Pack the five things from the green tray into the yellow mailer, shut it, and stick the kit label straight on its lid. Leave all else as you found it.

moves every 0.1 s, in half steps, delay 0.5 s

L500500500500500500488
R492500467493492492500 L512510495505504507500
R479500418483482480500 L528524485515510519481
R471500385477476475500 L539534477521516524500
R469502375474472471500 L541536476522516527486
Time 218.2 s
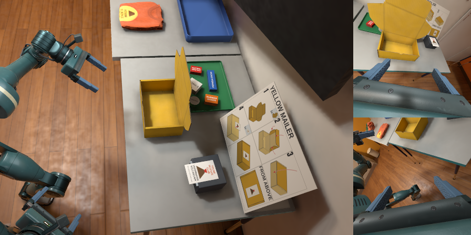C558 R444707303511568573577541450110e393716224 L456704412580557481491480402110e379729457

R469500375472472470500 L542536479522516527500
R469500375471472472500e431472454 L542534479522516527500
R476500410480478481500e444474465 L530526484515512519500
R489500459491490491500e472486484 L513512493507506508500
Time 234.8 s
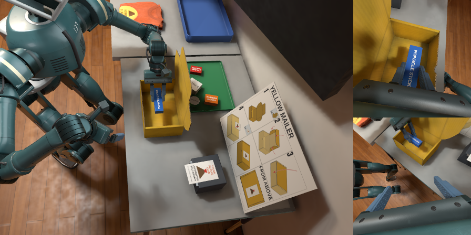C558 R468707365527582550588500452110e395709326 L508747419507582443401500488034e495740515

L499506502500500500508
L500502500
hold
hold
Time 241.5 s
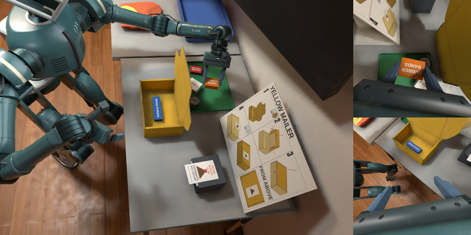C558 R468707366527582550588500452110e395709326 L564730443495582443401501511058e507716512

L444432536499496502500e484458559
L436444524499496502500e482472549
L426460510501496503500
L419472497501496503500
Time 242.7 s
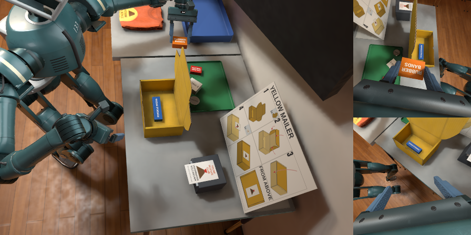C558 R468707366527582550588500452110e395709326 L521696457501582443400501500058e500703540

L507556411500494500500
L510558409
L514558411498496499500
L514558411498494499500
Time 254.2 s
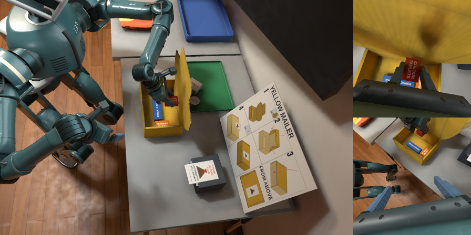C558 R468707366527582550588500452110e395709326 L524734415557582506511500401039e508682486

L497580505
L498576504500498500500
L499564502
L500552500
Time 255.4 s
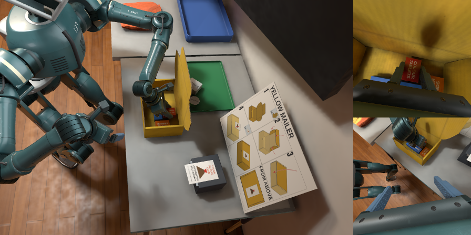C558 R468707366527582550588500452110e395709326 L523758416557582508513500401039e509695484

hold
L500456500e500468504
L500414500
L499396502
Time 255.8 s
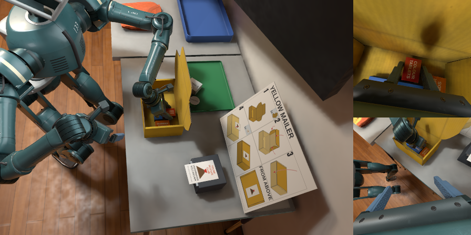C558 R468707366527582550588500452110e395709326 L523759416557582508513500401047e509695483

L496404507500502500506
L494414521500514500500
L488428537500528500509
L485440548500534500500
L485446553500536500506
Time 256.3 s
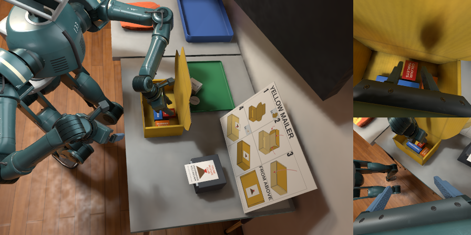C558 R468707366527582550588500452110e395710326 L523745416557582508513500401047e508687485

L484450555500536500500
L482450554500536500505
L482450554500536500500
L482450554500536500506
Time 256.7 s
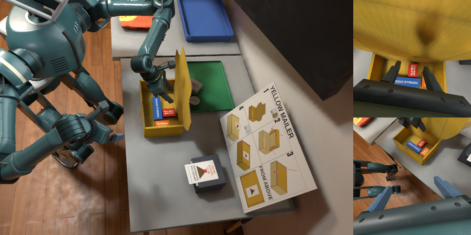C558 R468707366527582550588500452110e395710326 L521728424557582498496500400058e509679498

L482450554500536500500e470496590
L482450554500536500506e465498588
L487452552500536500500
L493458550500536500505
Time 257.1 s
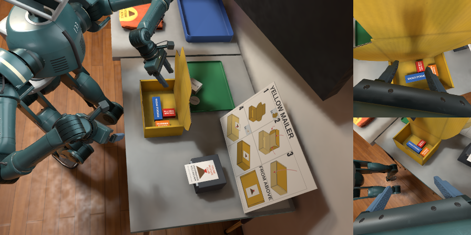C558 R468707365527582550588500452110e395710326 L517717435555582482469500405069e506676518

L503462547501536498500
L515466541501536498500
L529472537500536500500
L537478534500538500500
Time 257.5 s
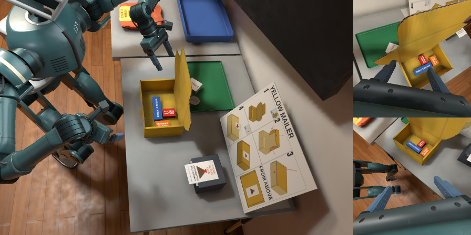C558 R468707366527582550588500452110e395709326 L514707447548582468444500417081e499677538

L549484531500538500500
L559490525501536498500
L565496522501536498500
L566500520501536498500
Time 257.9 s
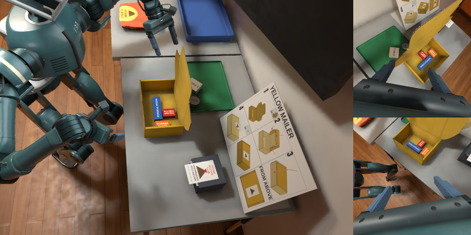C558 R468707366527582550588500452110e395709326 L516699456538582456424500435086e492682550

L562508515501536498500
L555518512501536498500
L548528506501536498500
L541538503501536498500
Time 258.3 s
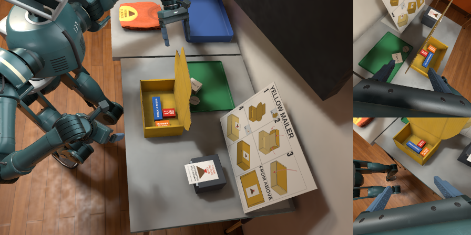C558 R468707365527582550588500452110e395709326 L528697461524582448409500458086e490685553

L533548497500536500500
L528558494500536500500
L522566491501536498500e521512472
L517572488501536498500e518514473
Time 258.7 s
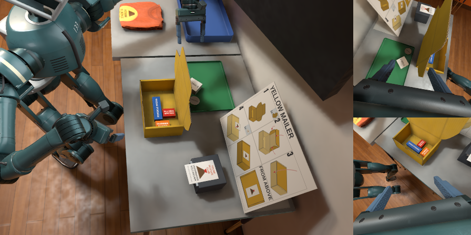C558 R468707366527582550588500452110e395709326 L541700464509582443401500484086e493686550

L513576487501536498500e521516468
L513578487501536498500
L515576488500536500500
L514576489500536500500
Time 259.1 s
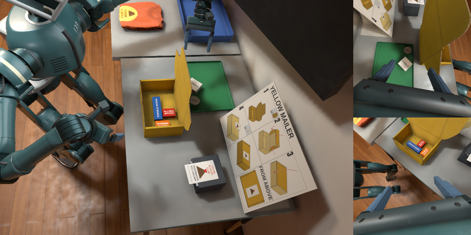C558 R468707366527582550588500452110e395709326 L547712463493582443401500512086e498689544

L514576489501536498500
L513572488501534498500
L506544492500522500500
L502514496
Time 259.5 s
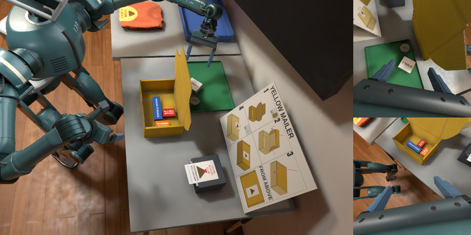C558 R468707366527582550588500452110e395709326 L550729460478582447408500539086e503694535

L502500501
hold
L499504497
L491526487501500498500
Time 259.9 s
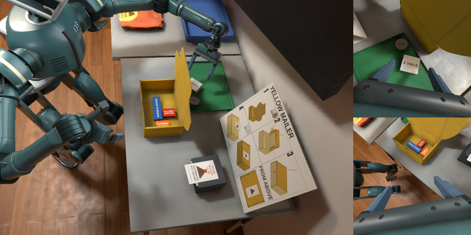C558 R468707365527582550588500452110e395709326 L552743458466582453419500559086e507699524

L484552474501502498500
L488562480
L496554491
L499538497
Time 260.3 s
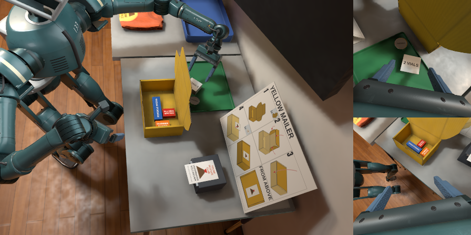C558 R468707366527582550588500452110e395709326 L552743458466582453419500559086e507699524

L501524498
L500512500
hold
hold
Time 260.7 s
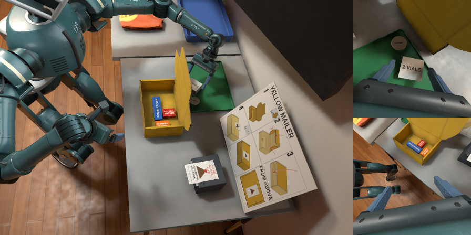C558 R468707366527582550588500452110e395709326 L550754454466582454420500560086e507704523

L500498500500500500468
hold
hold
hold
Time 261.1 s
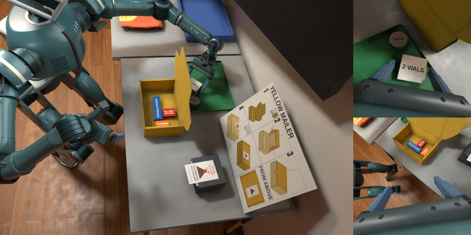C558 R468707366527582550588500452110e395709326 L550758454466582454420500560086e507705523

hold
hold
hold
hold
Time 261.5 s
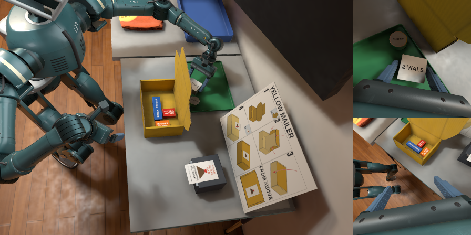C558 R468707366527582550588500452110e395709326 L550757454466582454420500560064e507705523

L500464500500500500490
L499426502500498500500
L497412505500492500500
L495418511500486500500e494462530
L493422519500476500500
L490424524499468502500
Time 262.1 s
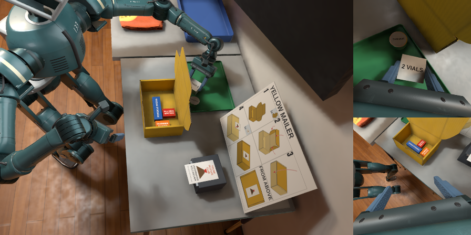C558 R468707366527582550588500452110e395709326 L550757454466582454420500560061e507704523

L489426526499464502500
L490428524497464501500
L489430526500464500500
L490430529500464500500
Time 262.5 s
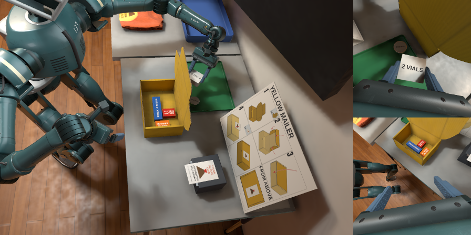C558 R468707365527582550588500452110e395710326 L549739456470582452415501553060e505696530

L490428529499464502500
L489432526499464502500
L484438523500464500500
L479444519500464500500
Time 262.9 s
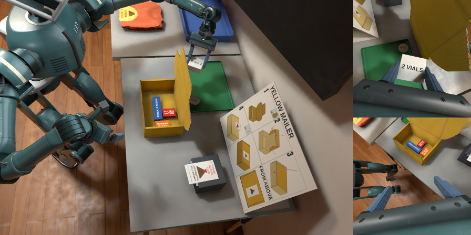C558 R468707366527582550588500452110e395709326 L547723461484582445404501528060e499692542

L471452512499464502500
L465460507499464502500
L459470502500464500500
L453480496500464500500
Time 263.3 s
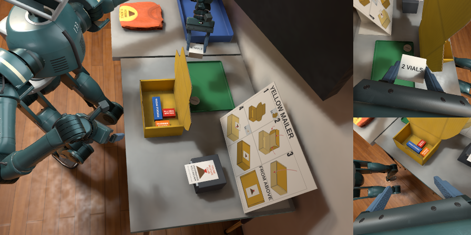C558 R468707366527582550588500452110e395710326 L545708467500582443400501501060e493689550

L445490490499464502500
L438496485499464502500e488492510
L437504479499464502500e494488504
L439508478499464502500e500484496
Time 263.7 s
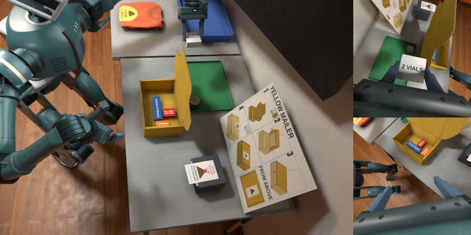C558 R468707366527582550588500452110e395710326 L538698469516582445404501474060e489687555

L447514476499464502500e512488486
L455520473501464503500e521482477
L466526469501464503500e529478465
L474530467499464502500
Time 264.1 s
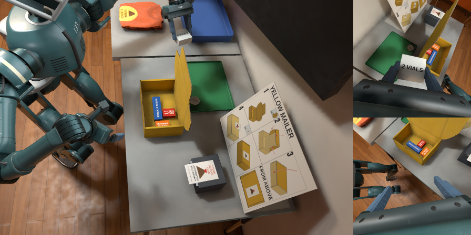C558 R468707366527582550588500452110e395709326 L526696467530582451414501449060e486686557

L482536464499464502500
L492540462500464500500
L500546460500464500500
L505550458500464500500
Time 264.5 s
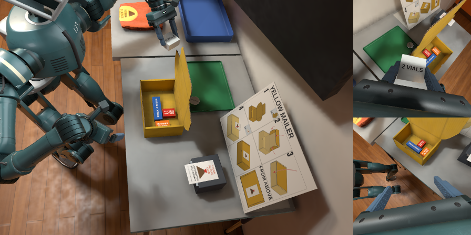C558 R468707366527582550588500452110e395709326 L515700462542582461431501427060e490682553

L511550456499462502500
L511552456499462502500
L512560450500464500500e531502408
L514566445500464500500e525506401
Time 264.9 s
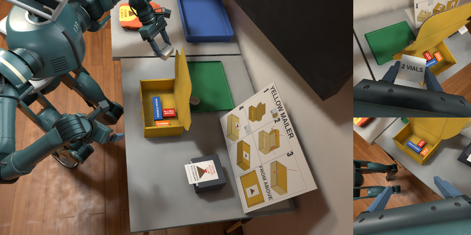C558 R468707366527582550588500452110e395709326 L512708454551582473453501412060e498678539

L517562448500464500500
L520550461500466500500
L527532478498470499500
L530516493498478499500
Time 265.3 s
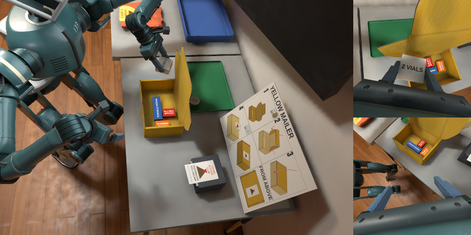C558 R468707366527582550588500452110e395709326 L514719445556582488479500402060e506678520

L521508499500488500500
hold
hold
L500498500
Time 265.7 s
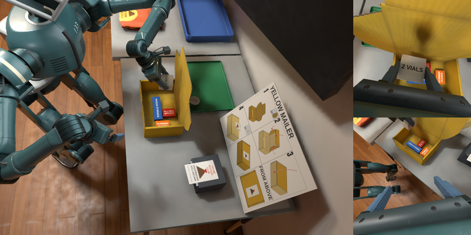C558 R468707365527582550588500452110e395709326 L518731435557582504505501400060e509681504

hold
hold
L500542500
L500584500499502502500
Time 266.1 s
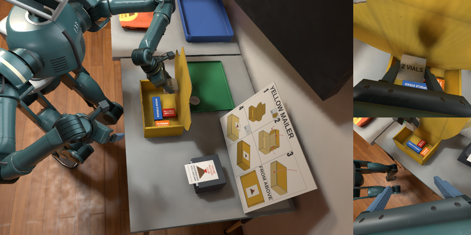C558 R468707366527582550588500452110e395709326 L522733434557582508514500401060e509682503

L500600500
L500588500e504538493
L498564499
L498538499
L499522502
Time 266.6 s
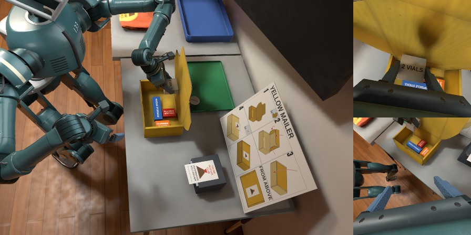C558 R468707366527582550588500452110e395709326 L522739434557582508513500401060e510686502

L500512500500500500510
L500506500500500500509
hold
hold
